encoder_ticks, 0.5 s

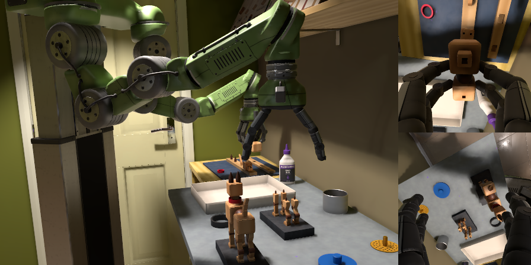R joints 4 23 79 12 118 149 -73, 598 -231 272, 0 0 -100, -99 -14 0, 126, tips 18 -74 147, 18 74 147, -18 74 147, -18 -74 147. L joints 45 -19 79 54 117 151 -68, 364 489 150, -1 1 -100, 77 64 0, 36, tips 18 25 146, 18 -27 147, -18 -26 146, -18 25 146. Torso joints 672. Base. Camera 710 -972 436, -36 92 -16, 93 36 -5
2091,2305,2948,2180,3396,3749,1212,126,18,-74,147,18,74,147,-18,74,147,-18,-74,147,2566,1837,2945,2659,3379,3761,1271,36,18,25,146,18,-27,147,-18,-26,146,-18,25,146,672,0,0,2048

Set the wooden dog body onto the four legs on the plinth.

2091,2302,2945,2186,3397,3748,1213,126,18,-74,147,18,74,147,-18,74,147,-18,-74,147,2354,1754,2968,2736,3334,3821,1418,22,18,2,137,18,7,132,-18,6,133,-18,-7,132,674,0,0,2048
